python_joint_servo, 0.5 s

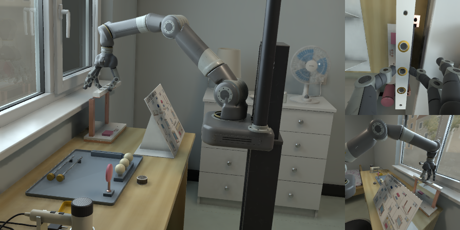R joints 24 43 -1 60 -25 89 -51, 696 -284 255, 4 0 -100, 100 -1 4, 27, tips 0 -27 175, 30 94 176, 0 24 177, -30 94 176. Torso joints 693. Base. Camera 86 1724 653, 12 -96 -25, -99 -14 5
arm.servo_j([0.417, 0.755, -0.015, 1.045, -0.432, 1.554, -0.885])
arm.gripper.move(0.027)
arm.move_thumb(0.000, -0.027, 0.175)
arm.move_index(0.030, 0.094, 0.176)
arm.move_middle(0.000, 0.024, 0.177)
arm.move_ring(-0.030, 0.094, 0.176)
torso.move(0.693)
base.move(0.000, 0.000, 0.000)

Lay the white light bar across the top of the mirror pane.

arm.servo_j([0.409, 0.789, -0.017, 0.991, -0.441, 1.580, -0.887])
arm.gripper.move(0.012)
arm.move_thumb(0.000, -0.002, 0.165)
arm.move_index(0.030, 0.094, 0.177)
arm.move_middle(0.000, -0.014, 0.159)
